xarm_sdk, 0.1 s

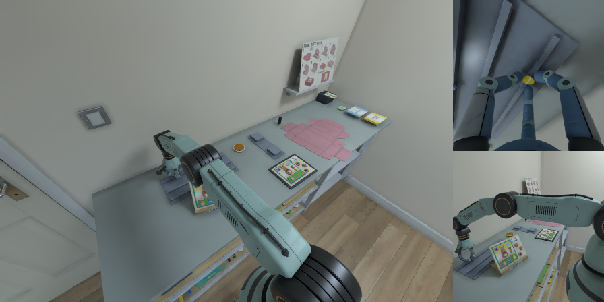R 690 62 30, 0 -1 -100, 100 -1 0, 23, tips 0 -19 147, 17 10 147, -17 9 146. Base. Camera 38 163 769, 61 -41 -68, -56 -83 0
arm.set_servo_cartesian([690.3, 62.3, 30.4, 179.8, 0.4, 89.6])
arm.set_gripper_position(137)
arm.move_thumb(0.0, -19.3, 146.6)
arm.move_index(16.8, 10.1, 146.8)
arm.move_middle(-16.9, 9.4, 146.5)
base.move(0.0, 0.0, 0.0)

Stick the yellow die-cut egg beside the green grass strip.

arm.set_servo_cartesian([689.7, 62.8, 28.7, 179.9, 0.3, 89.6])
arm.set_gripper_position(93)
arm.move_thumb(0.0, -14.4, 146.6)
arm.move_index(14.1, 8.1, 146.7)
arm.move_middle(-12.9, 7.4, 146.5)
